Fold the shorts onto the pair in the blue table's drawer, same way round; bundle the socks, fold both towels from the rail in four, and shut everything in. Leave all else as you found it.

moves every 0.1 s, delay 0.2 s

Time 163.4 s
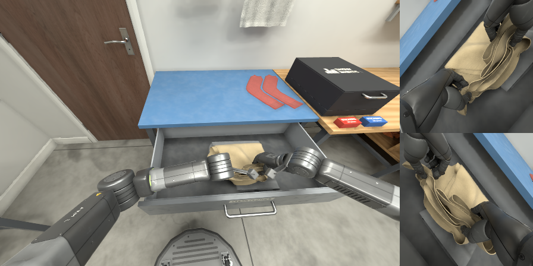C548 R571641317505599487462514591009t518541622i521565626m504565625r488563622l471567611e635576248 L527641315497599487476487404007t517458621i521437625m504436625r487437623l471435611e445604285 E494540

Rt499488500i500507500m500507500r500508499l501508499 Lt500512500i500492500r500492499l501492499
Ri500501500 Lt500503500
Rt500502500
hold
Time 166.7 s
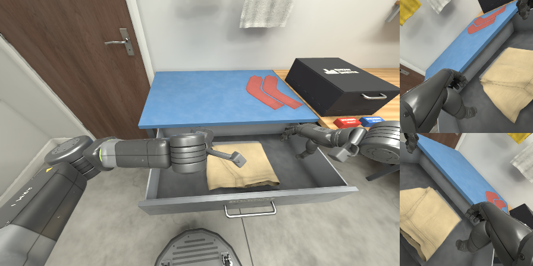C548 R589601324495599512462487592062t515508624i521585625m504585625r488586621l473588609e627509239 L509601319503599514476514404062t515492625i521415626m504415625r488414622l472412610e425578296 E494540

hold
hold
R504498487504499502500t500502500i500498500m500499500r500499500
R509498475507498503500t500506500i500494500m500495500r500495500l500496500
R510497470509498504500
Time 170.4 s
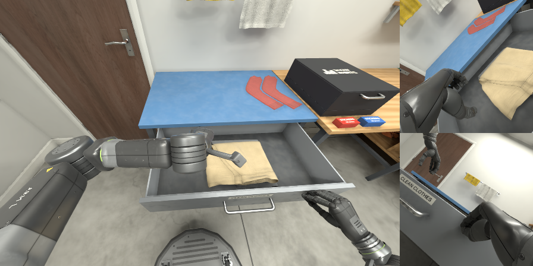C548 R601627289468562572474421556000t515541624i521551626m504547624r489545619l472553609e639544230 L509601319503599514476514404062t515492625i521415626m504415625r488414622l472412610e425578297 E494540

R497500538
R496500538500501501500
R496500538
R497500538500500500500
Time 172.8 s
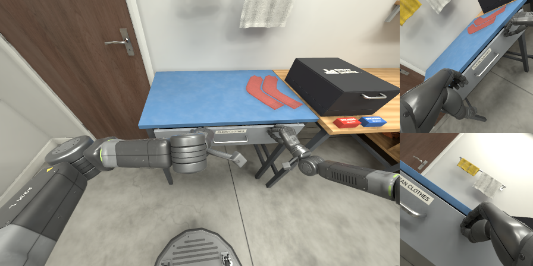C548 R595627367473557577481418554000t515540624i522550625m505546623r488547620l472553609e632568264 L509601319503599514476514404062t515492625i521415626m504415625r488414622l472412610e425578296 E494540

R499499511
R499499507
hold
hold
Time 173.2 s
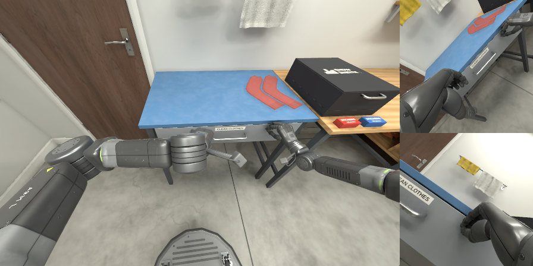C548 R595627371473557577481418554000t515540624i522550625m504547623r488547620l472553609e631569267 L509601319503599514476514404062t515492625i521415626m504415625r488414622l472412610e426578296 E494540

hold
R500495494497499499500
R501491483495498498500
R501488476494497498500
R501489475495497498500
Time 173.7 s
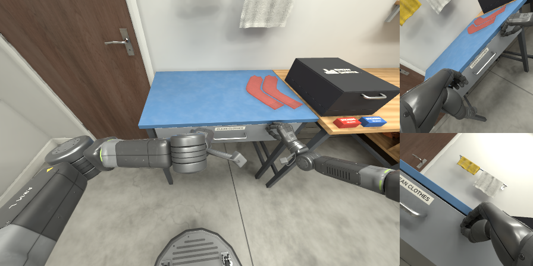C548 R595627370473558577480419555000t515541624i522550625m504548624r488549621l472553609e631569265 L509601319503599514476514404062t515492625i521415626m504415625r488414622l472412610e425578296 E494540

R500492484497498499500
hold
R499499499e501504495
Re501507494
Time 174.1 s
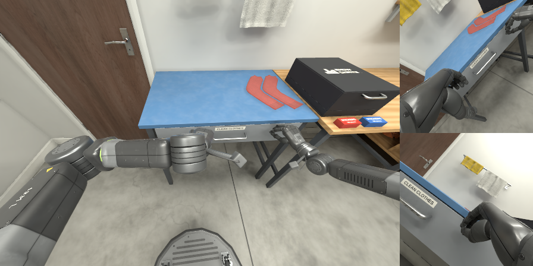C548 R595624362473564572477423560000t515541623i522550625m504549625r488551622l472553609e636563257 L509601319503599514476514404062t515492625i521415626m504415625r488414622l472412610e425578296 E494540

hold
Re500505496
R497493497498500499500t500501500i499500500m500502501r500502500l500502501 L491496503500499500500t500502500i500498500m500498500r500498500l500498500
R494485493495498497500t500489501i501512502m499511502r500509501l499512502 L474493513499496500500
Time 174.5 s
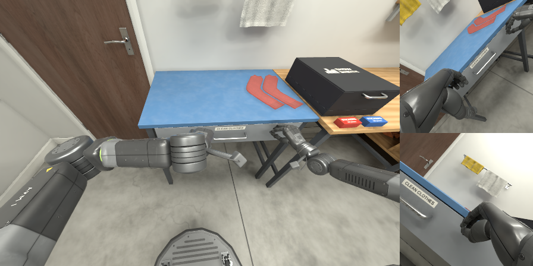C548 R595623361472564571476424560000t515541623i522550625m504549625r488551622l472553609e636564255 L509601319503599514476514404062t515492625i521415626m504415625r488414622l472412610e425578296 E494540

R489476490492497496500t500475502i501523502m499528502r499526501l499523502 L461489521498494500500
R487474488491496496500t500471500i500525500m500530500r500529500l500525500 L456487523498493500500
R488474487491496496500i499515499m501520499r500520499l501517499 L457487523498493500500
R489474488491496496500t500491499i499512498m501509498r501510499l502511498 L458487523498493500500e472489490
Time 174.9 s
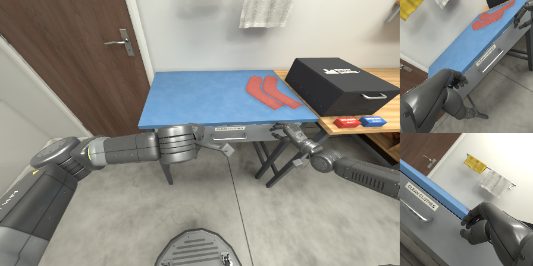C548 R593619359473570566472429565017t515530625i522562627m503562627r487562623l471565611e637561251 L500599324502599512481512403065t515493625i521413626m504413625r488412622l473412610e417577293 E494540

R489477489491496496500m500503499l501506499 L462488521498493500500e476489491
R491483491494497497500 L471491515499495500500
R494488494496499498500 L480494510499497500500
R497490495497500498500 L483495508499498500500
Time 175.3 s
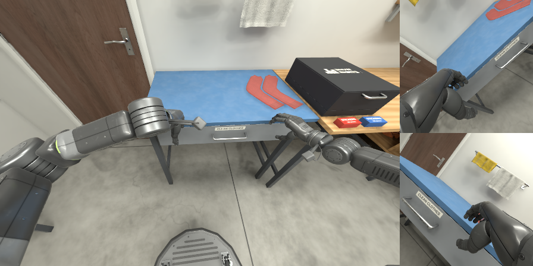C548 R589609354474580554464440572056t515511624i521581625m504582625r488583622l472584609e639555245 L483593334501600509491509401066t515493625i521413626m504413625r488412622l473412610e406572289 E494540

R496489496497500498500 L484494509499497500500
R492487494496497498500e500490499 L480493511499496501500e497498500
R488481491493496498500e500491497 L470491516499495501500e487493493
R487479488492495497500e500486499 L460490521499494500500e482489490
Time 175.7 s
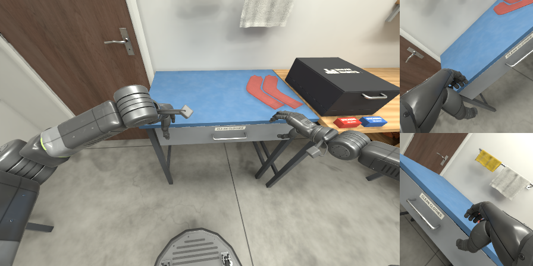C548 R587604352476584550462445574057t515510624i521583625m504583625r488583622l472586609e639553243 L475591338501600507496507400066t515493625i521413626m504413625r488412622l473412610e402571286 E494540

R484483489493495496500 L454493524498493500500e482492490
R482485491495496496500 L454494526498492499500e486494491
R483487492496497497500 L454497526498491499500
R484488492497496498500 L454496526498491500500
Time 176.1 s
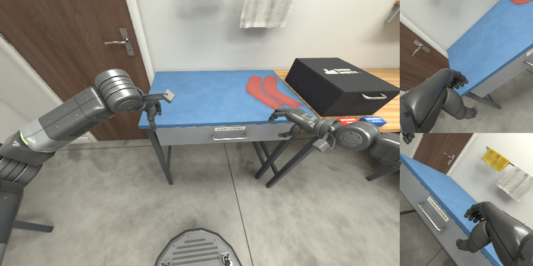C548 R583598348477589539455455577057t515510624i521583625m504583625r488584622l472586609e639549243 L460588347500600505504505400066t515493625i521413626m504413625r488412622l473412610e396568283 E494540

R483488492497496498500 L454496525498492500500
R483489492496496498500 L455497525498492500500
R483489492496496498500 L454497526498491500500
R483489492496496498500 L455497526499491500500
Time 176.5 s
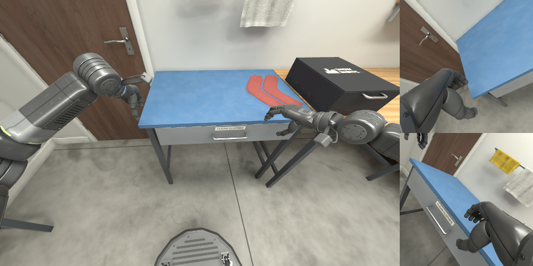C548 R576593344479592533449461577057t515510624i521583625m504583625r488584622l472586609e639550244 L440587358500600501517501401066t515493625i521413626m504413625r488412622l473412610e392566280 E494540

R484489492496496497500 L454496526499492500500
R486490492497497497500 L460497522499493500500e504490505
R491493495 L476498513
L493499503500498500500
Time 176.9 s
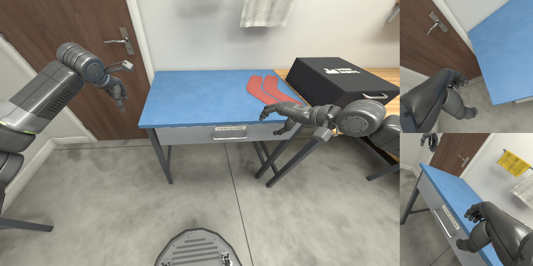C548 R569589340481595526444467576057t515510624i521583625m504583625r488584622l472586609e639555247 L421586369501600497529497404066t515493625i521413626m504413625r488412622l473412610e393563281 E494540

hold
hold
L500498499
hold
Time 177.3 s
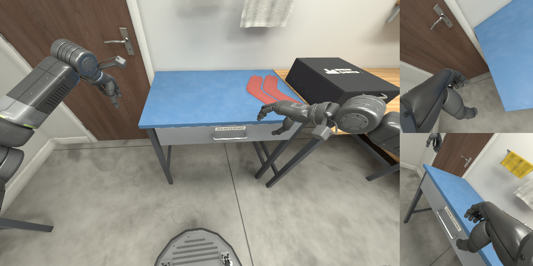C548 R567588339482595525442469576057t515510624i521583625m504583625r488584622l472586609e639556249 L415586373501600496533496406066t515493625i521413626m504413625r488412622l473412610e393561282 E494540

R499500499
L500498499
hold
hold
hold
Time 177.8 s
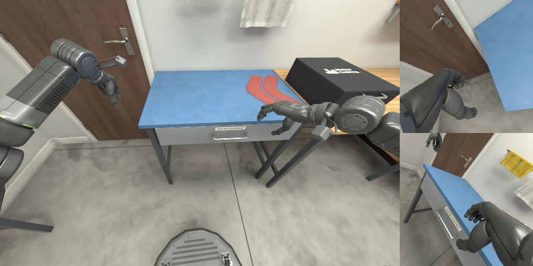C548 R567588340482595525442469576057t515510624i521583625m504583625r488584622l472586609e639556249 L415586373501600497533496406066t515493625i521413626m504413625r488412622l473412610e393561282 E494540

hold
R497499499499499501500
R493501500499499502500
R487502501498499504500
R480504502497499505500
R471504502496498507500e491522522
